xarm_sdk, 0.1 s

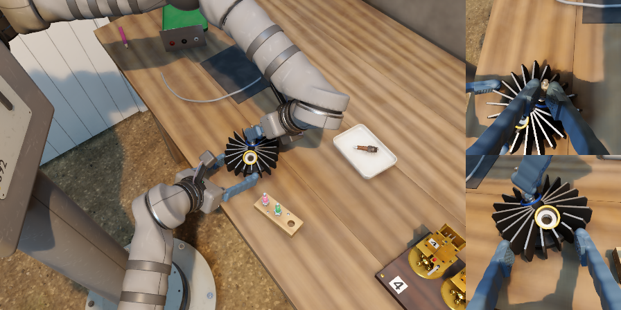R 443 84 28, 54 62 -57, 75 -66 0, 79. L 498 154 69, -48 42 -77, 84 47 -27, 7. Camera 498 -369 768, -7 56 -83, 99 -6 -12
right.set_servo_cartesian([442.8, 83.9, 27.6, -179.7, -54.9, 48.7])
right.set_gripper_position(545)
left.set_servo_cartesian([497.5, 154.4, 69.0, -160.8, -34.9, 107.7])
left.set_gripper_position(51)

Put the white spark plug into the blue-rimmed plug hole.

right.set_servo_cartesian([442.6, 83.8, 27.5, -179.7, -54.9, 48.8])
right.set_gripper_position(478)
left.set_servo_cartesian([497.0, 152.5, 65.0, -160.8, -34.9, 107.7])
left.set_gripper_position(0)
